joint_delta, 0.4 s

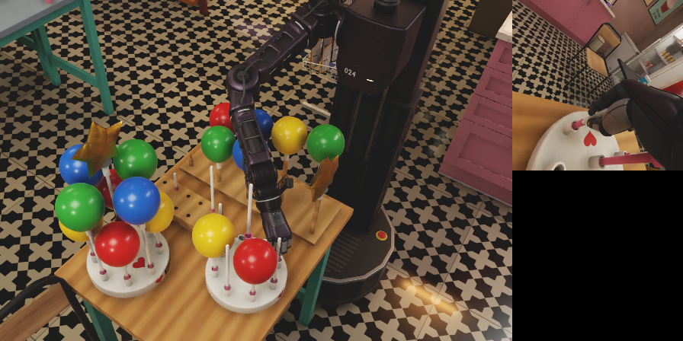R joints 74 18 -100 68 84 -27 -10, 589 45 115, 11 6 -99, 50 86 11, 1, tips 13 32 104, 19 46 105, 5 45 105, -8 35 51, -18 34 46. Torso joints 691. Base. Camera 1254 356 1204, -58 -35 -74, -55 83 4

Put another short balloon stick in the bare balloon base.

R483496502486499514486499t500503499i500499500m500499499r500500500l500500500 B500500500
